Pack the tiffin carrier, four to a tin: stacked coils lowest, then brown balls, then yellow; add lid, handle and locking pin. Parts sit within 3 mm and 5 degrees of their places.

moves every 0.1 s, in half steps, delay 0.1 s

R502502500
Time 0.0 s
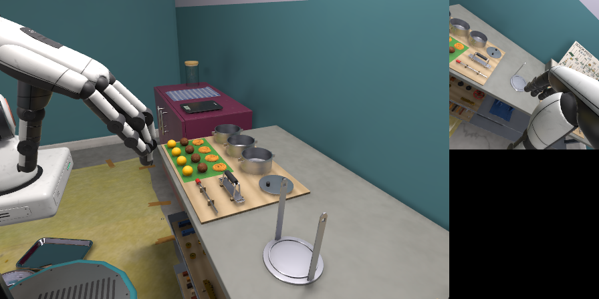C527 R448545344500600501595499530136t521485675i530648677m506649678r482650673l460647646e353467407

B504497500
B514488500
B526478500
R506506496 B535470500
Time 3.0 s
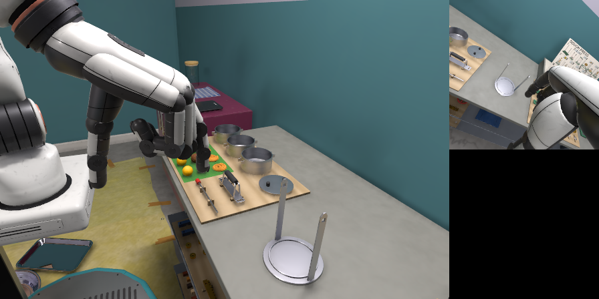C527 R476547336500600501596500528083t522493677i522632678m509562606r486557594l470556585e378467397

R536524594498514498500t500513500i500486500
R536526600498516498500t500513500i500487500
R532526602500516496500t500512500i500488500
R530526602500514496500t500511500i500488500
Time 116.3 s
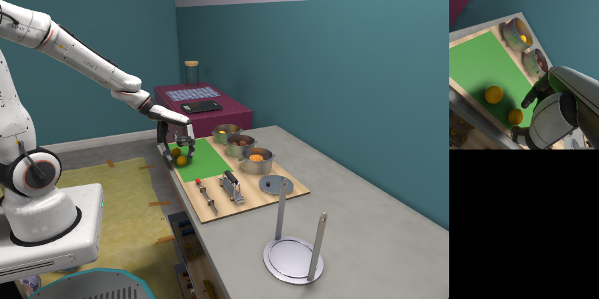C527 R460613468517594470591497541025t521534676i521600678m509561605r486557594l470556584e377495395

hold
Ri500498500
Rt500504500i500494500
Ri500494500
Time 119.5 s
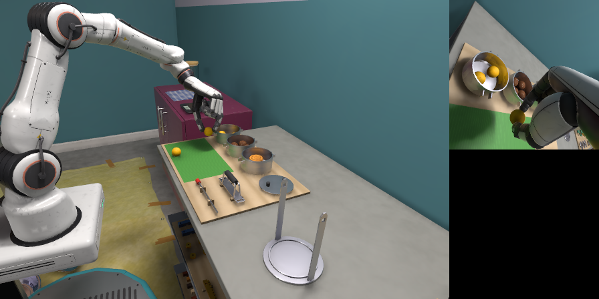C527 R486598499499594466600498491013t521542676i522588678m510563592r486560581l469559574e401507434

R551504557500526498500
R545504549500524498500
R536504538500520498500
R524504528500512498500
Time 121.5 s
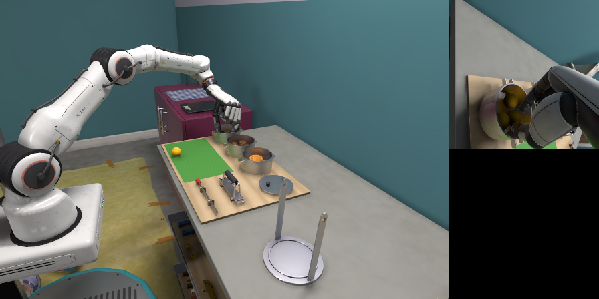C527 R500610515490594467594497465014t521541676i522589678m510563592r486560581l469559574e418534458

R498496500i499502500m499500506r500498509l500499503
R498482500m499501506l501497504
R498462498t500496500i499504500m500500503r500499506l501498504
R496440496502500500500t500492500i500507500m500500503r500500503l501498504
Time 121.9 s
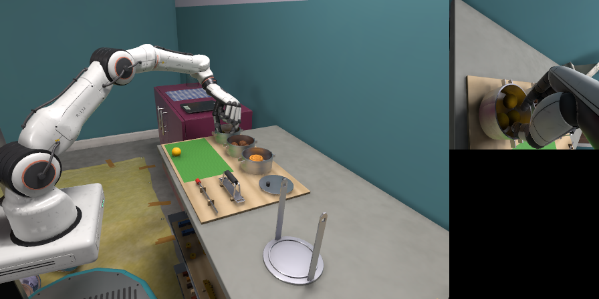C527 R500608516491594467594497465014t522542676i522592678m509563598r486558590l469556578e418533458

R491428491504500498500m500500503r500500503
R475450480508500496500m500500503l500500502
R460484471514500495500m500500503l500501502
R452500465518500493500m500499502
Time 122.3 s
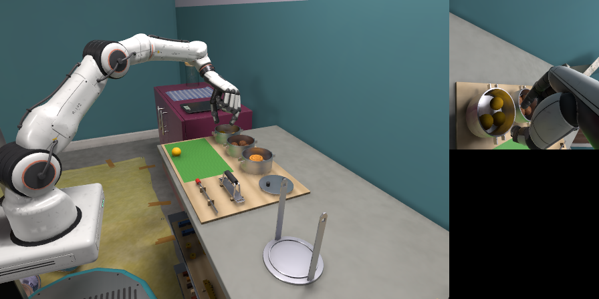C527 R498596514492595471594497465025t521534676i522599678m509563602r486557593l470554582e414526453

R446502461521500491500m500499502l500501502
R439504456521500491500
R433506452523502491500
R427506447527502490500m500500501
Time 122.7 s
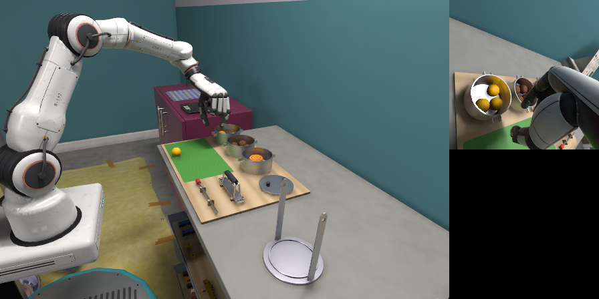C527 R487597507498599485594497465025t521534676i522599678m509562605r486557594l470555585e403509438

R421508443529500490500
R416510439531500490500
R414512437531502490500
R412514436531502490500
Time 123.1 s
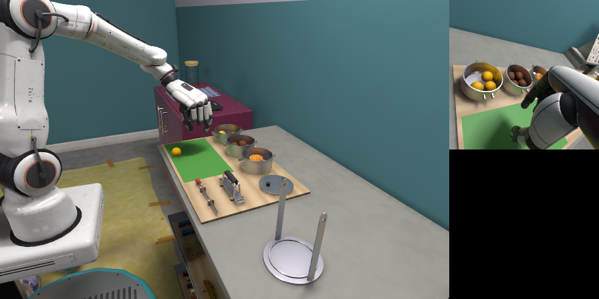C527 R471598496507600507593496464025t521534676i522599678m509562605r486557594l470555585e388498415

R417520441529502490500
R431526450525502491500
R460534469
R485532487504500500500
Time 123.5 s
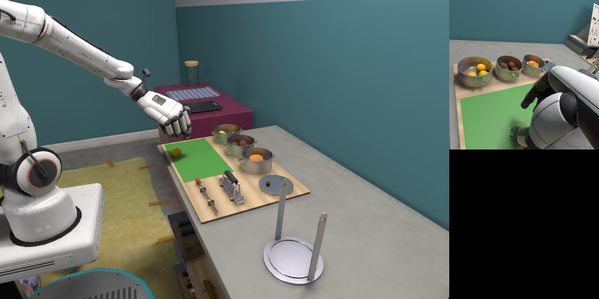C527 R455601485516594529592496462025t521534676i522599678m509562605r486557594l470555585e375496391

hold
R500506498
hold
hold
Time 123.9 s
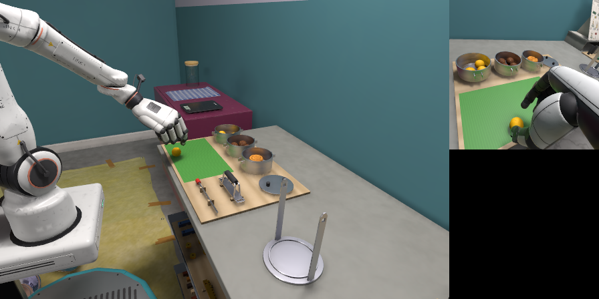C527 R453605484516594531592497462025t521534676i522599678m509562605r486557594l470555585e375496390

R500514500
R500528502
R500534500
R500532500
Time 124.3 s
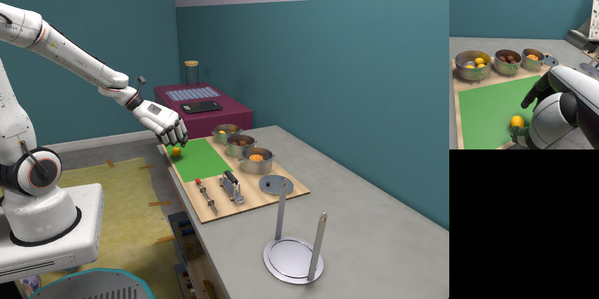C527 R453608484516594530592497462025t521534676i522599678m509562605r486557594l470555585e376496392

R500526500
R500520500
R500512498
hold
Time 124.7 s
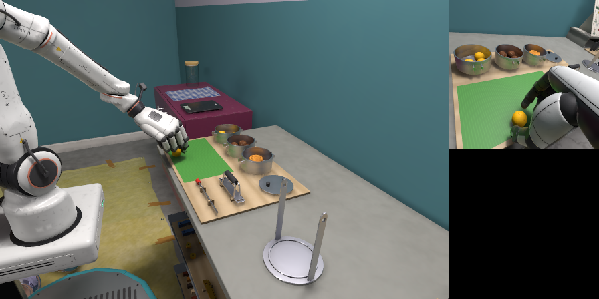C527 R453613484516594530592497462025t521534676i522599678m509562605r486557594l470555585e377495396

hold
Rt500502500i500498500
Rt500504500i500496500
hold
Rt500503500i500496500
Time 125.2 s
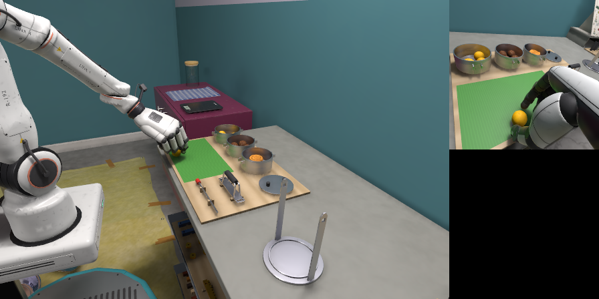C527 R453614484516594530592497462022t522536676i522597678m509562605r486557594l470555585e378495396

Rt500503500i500496500
Ri499496500
Rt499503500i499496500
Rt500503500i500496500
Rt500504500i501495500
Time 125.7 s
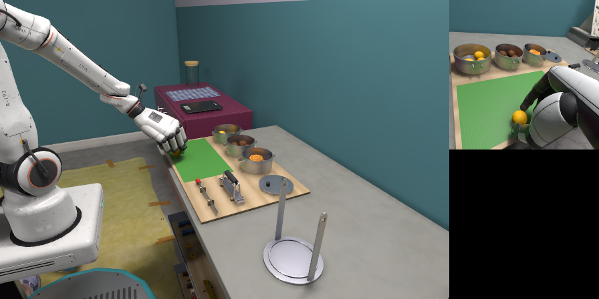C527 R453614484516594530592497462016t522540676i521592678m509562605r486557594l470555585e378495396

Rt500499500i500499500
Rt500503499i500496499m500500498r500500498l501500498
Rt500505499i500494498m500499495r500500496l501501496
hold
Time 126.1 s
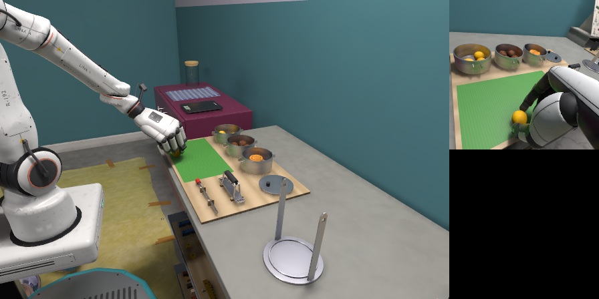C527 R453614484516594530592497462014t521541676i522590678m509562605r486557593l470555584e378495396

Rt501507499m500500495r499500496l501501496
Rm500500495r499500496l501501497
Rr500500496l500501497
Ri501495499m500500496r500501496l500501497
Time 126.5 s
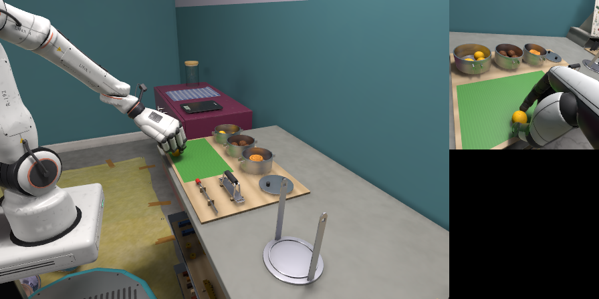C527 R453614484516594530592497462012t521542677i522589678m509562598r486557588l470557579e378495396

R500498500m500500496r500501496l500501497
R500484500
R500466500m500501497r500501497l500501498
R502442500
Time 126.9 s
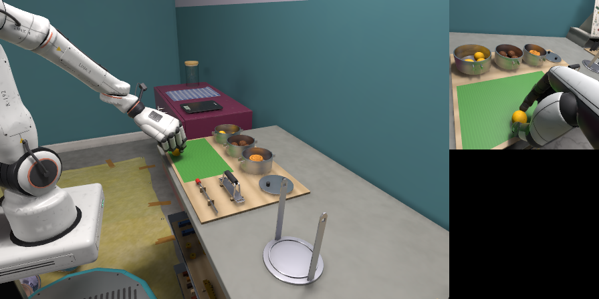C527 R453612484516594530592497462012t521542677i522589678m510562594r486558583l469558575e377495395

R508430506r499502498
R529438524
R551458543
R569482556
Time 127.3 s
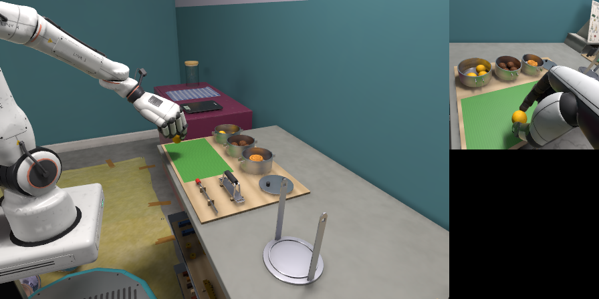C527 R456599486516594531592497462012t521542676i522589678m510563592r485560581l469559574e375496390

R578498563500500500500
R580506567
R580506567
R578506565
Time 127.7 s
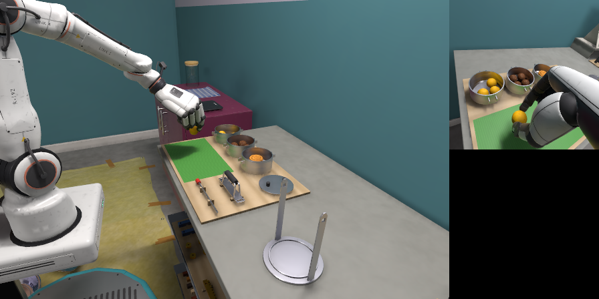C527 R471597499514594530593498462012t521542676i522589678m510563592r485560581l469559574e383496406

R580506565
R578506565
R578506565
R574506563
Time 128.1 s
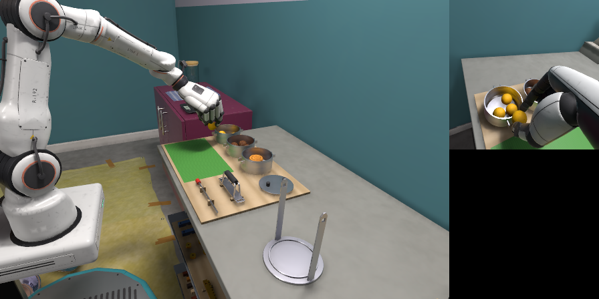C527 R488598514514594530593498462012t521542676i522589678m510563592r485560581l469559574e395501422

R567504554
R552504541
R532502528
R515502513
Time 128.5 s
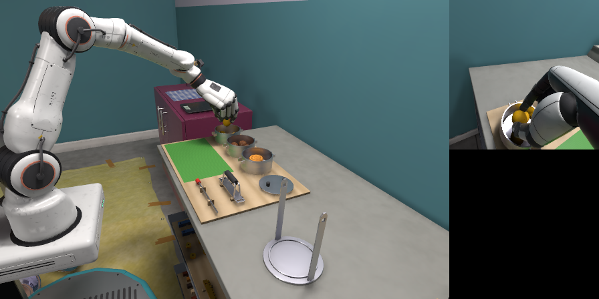C527 R503599525514594530593498462012t521542676i522589678m510563592r485560581l469559574e404508434

hold
hold
hold
R498516500500502498500
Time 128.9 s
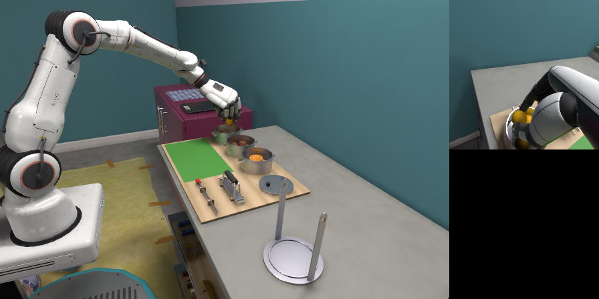C527 R505599527515594530592497462012t521542676i522589678m510563592r485560581l469559574e406509436

R498532498
R498542498
R498538498
R498534498
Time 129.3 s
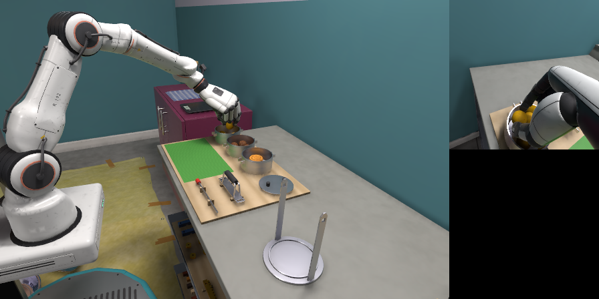C527 R505604527516594530592497461012t521542676i522589678m510563592r485560581l469559574e406510437

R498526498t501504499i500496499
Rt500501500i500499500
Rt500499500i500501500
R498500500t500499500i500501500
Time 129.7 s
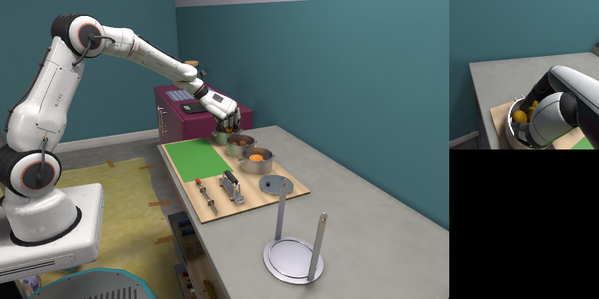C527 R505610527516594530592497461013t521542677i522589678m510563592r485560581l469559574e407511438

hold
Ri500502500m500500503r500499502l501498503
Rm499501505l501498505
R500498498m499501505r500499502l501498505
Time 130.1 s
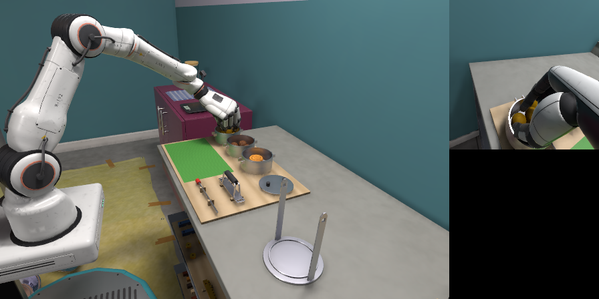C527 R505610527516594530592497461014t521541677i522591678m510563592r485560582l469558575e407512438

R498484498m500500503r500499503l500500502
R498464500t500497500i499502500m500500503l500500502
R498442498t500491500i499508500m500500503r500500503l501499503
R503434490498500502500t500486500i499513500m500500503r500500503l501498504
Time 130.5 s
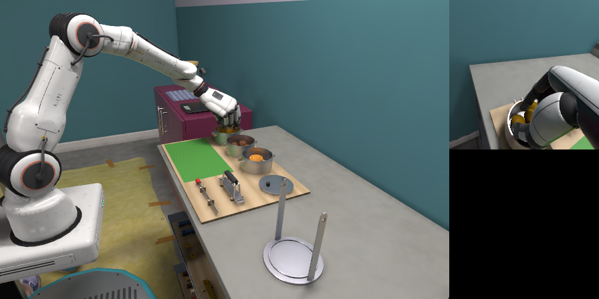C527 R505606527516594530592496461016t521541677i522593678m509563598r486558586l469557579e406511437

R514448461494502504500t500484500i500516500m500500503r500500503
R526478429490504505500t500483500i500517500m500500503r500500503l501500503
R533498412490506507500t500483500i500517500m500499505r500500503
R536506408487506509500t500482500i500517500r500500503
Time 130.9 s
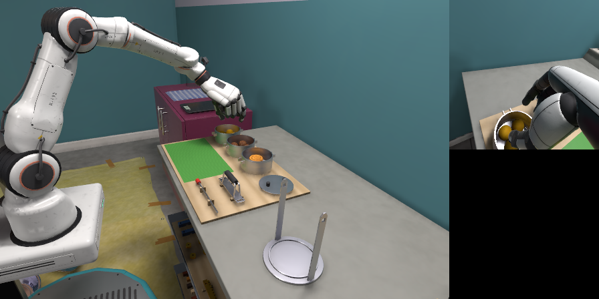C527 R507596519515595526592497460044t521522677i521611678m509563602r486558590l470555583e405508432

R536508406487504509500t500482500i500517500
R536508406488504507500t500484500i500515500r500499502
R536508406486506507500
R534508408486506507500
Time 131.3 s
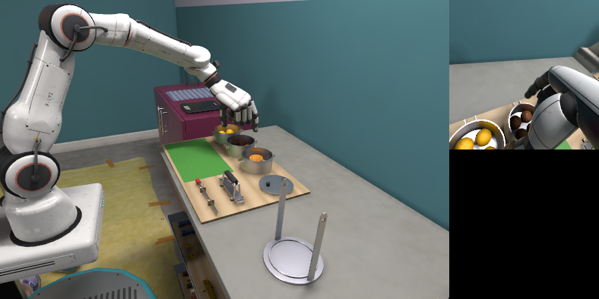C527 R515597499509598518590499457078t521499677i521634678m509562606r486558593l470555585e407506427

R534508406486506507500
R536508408486506507500
R533508414488506507500
R529508422488504507500
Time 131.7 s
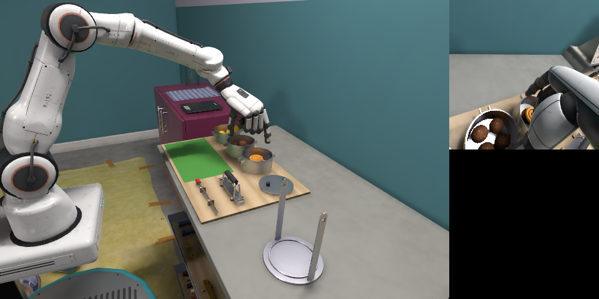C527 R523599478504600508589500454084t521495677i521638678m509562606r486557594l470555585e411506423

R522506441490502505500
R514504461494502502500
R505502480496502500500
hold
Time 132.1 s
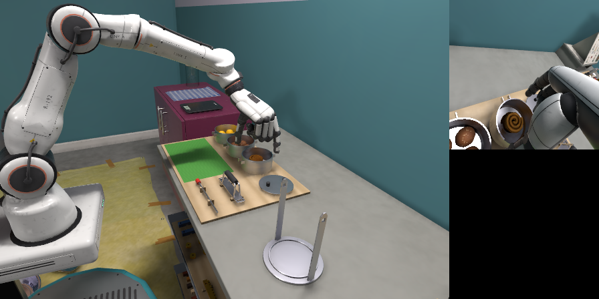C527 R528600465499600501588501452084t521495677i521638678m509562606r486557594l470555585e414506420

hold
hold
hold
Ri500501500m500500501
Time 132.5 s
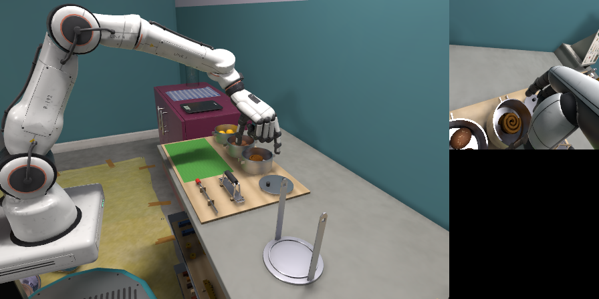C527 R528600464499600500588501452084t521495677i521638678m509562606r486557594l470555585e414507420

Rt500497500i502504500m499501516r500500504l500499501
Rt500494499i505507499m497514544r499503537l502497520
R500500500t500491499i507508499m497554565r496530569l499513553
Rt500493499i506506499m498581551r495584569l491557565
Rm500569523r497581538l489590537
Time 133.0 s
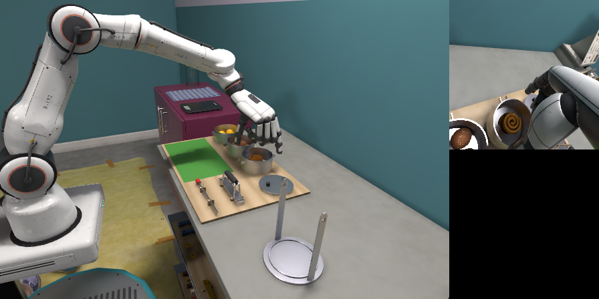C527 R528600464500600500588501452102t521489676i526645678m506579655r485561636l471552612e414507421

Rm500532504r501550507l489574504
Rm500510499r501519497l499532492
Rr500511498l501510495
R498508500t500509501i500495501m500496499r500497499l501499501
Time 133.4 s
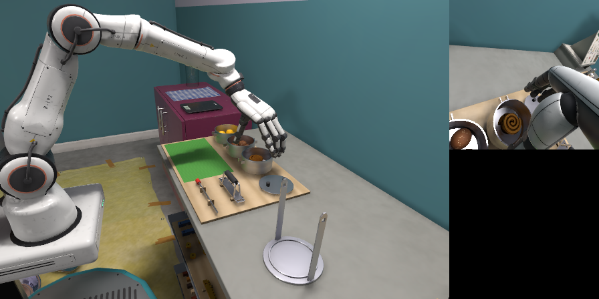C527 R528600464500600500588501452136t521485675i530648677m506647679r482642673l459641649e414507421

R498522500i500490501m500490500r500495500
R498532500t500507500i500494500m500495500r500494500l500499501
R500534500t500502500i500496500m500496500r500497500l500501500
R500530498t500506501l500498501
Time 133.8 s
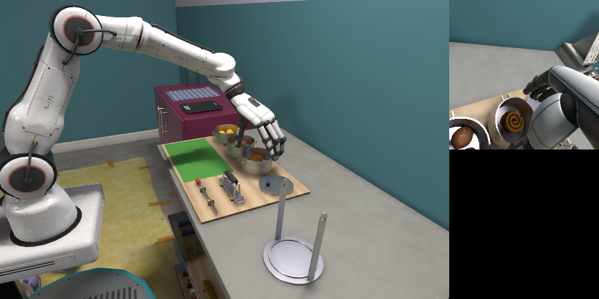C527 R528604464499600500588501452125t521494676i529639678m506640678r482642672l460641649e415507421

R498526498t500501500
R498516498m500499500
hold
Rt500499500
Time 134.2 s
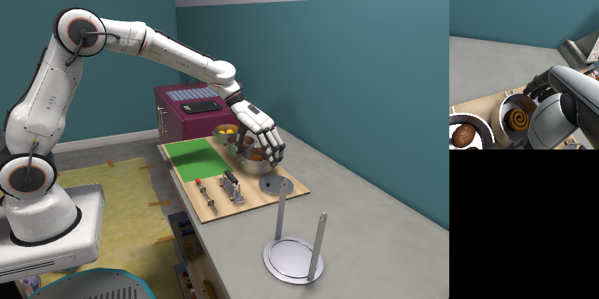C527 R528609464499600500587501452121t521496676i529638678m506639678r482639672l460639650e416508422

Rt500504500i500498500m500497500r500497500
Rt500507500i500493500m500491500r500491500l501495502
R498502500i500489500m500489500r500489500l501492503
Rt500506500i501496500m500495500r500494500
Rt500505500i501501500m500497500r500497500l500496502
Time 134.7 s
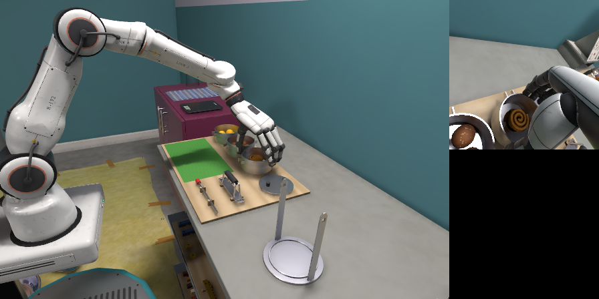C527 R528609464500600500587501452108t521502676i529631678m506630678r482631672l461634652e416508422

Rt500512501i500497500r500497500l500496502
Rt501522501i499490501m500494500
Rt501528500i499486501m500492500l500498501
Rt501525500
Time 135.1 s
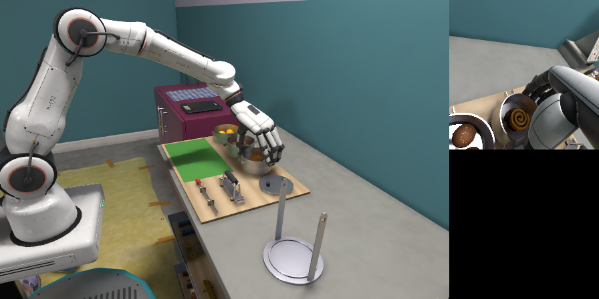C527 R528609464500600500587501452103t521505677i530630678m506630678r482626672l461629654e416508422

Rm500490499r500499500l500499500
Ri500485500
Rt500525499
hold
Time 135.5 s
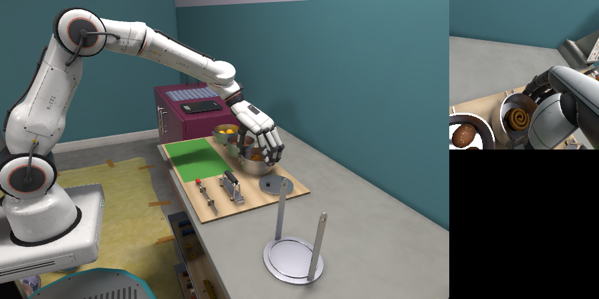C527 R528609464499600500587501452102t522506677i530630678m505629678r482625672l462623656e416508422

R500498500t500524499i499487501
R500482500t500522500m501491500
R498462500t500521500i499488501
R498432500t500520500m501491500
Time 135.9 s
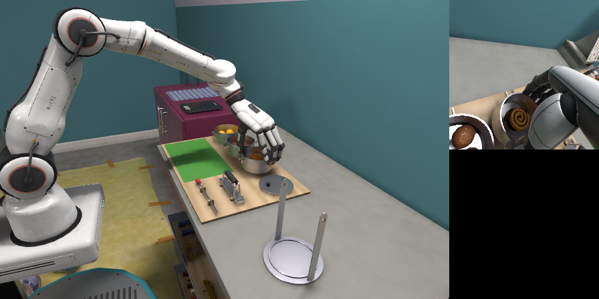C527 R528606464499600500587501452102t521506677i530630678m506630678r482625672l462622656e416508422

R498412498t500521500
R498398498t501522499
R498396496
R499398488500494502500
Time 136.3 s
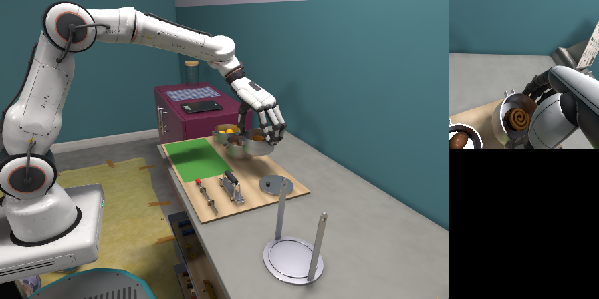C527 R528587464500600500587500452102t521506677i530630678m506630678r482625672l462622656e412505419

R502400474500488502500
R503408454500480500500t500519500
R504424436500472500500t500518500i500489500m500492499
R505446424500468500500t500517500
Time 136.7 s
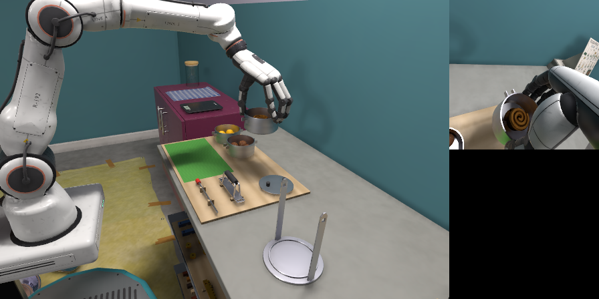C527 R529567457499600500593501462103t521506677i530630678m506630678r482625672l462622656e408502414

R507468420500466500500t500516500
R505486420500466498500t500515500i499491501
R505494418500466498500t500514500m500494500
R505500418500464498500t500513500i500492501
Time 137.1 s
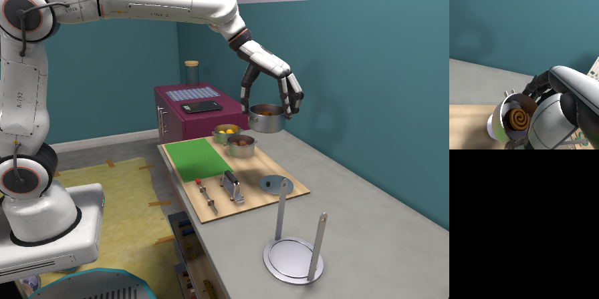C527 R530561440499600500599501488103t521505677i530630678m505629678r482625672l462622656e401499405

R507502418500464500500
R505502416500466500500
R505502416500466498500
R505502418500466498500
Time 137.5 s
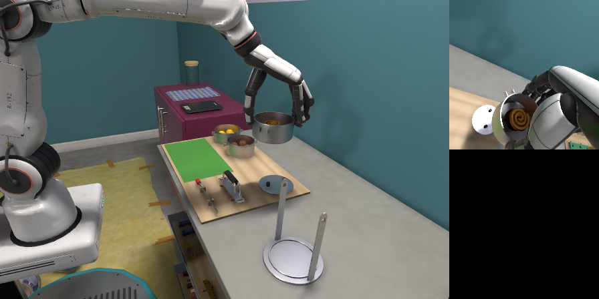C527 R532561422499600500599501515103t521505676i530630678m505629678r482625672l462622656e398498400

R507502418500464500500
R507502418500464500500
R507504416500464500500
R505504418500466502500
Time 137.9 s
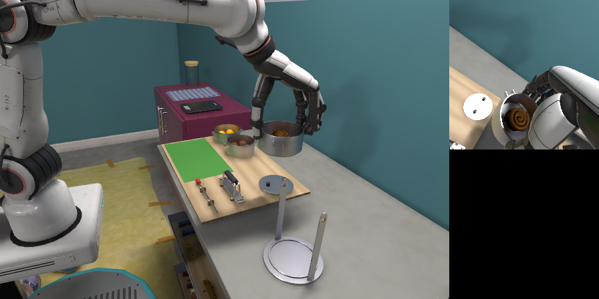C527 R534561405501600500591499542103t521505676i530630678m505629678r482625672l462622656e402499395

R505504418500466502500
R505502420500464502500
R507504420500464502500
R507504420500466502500
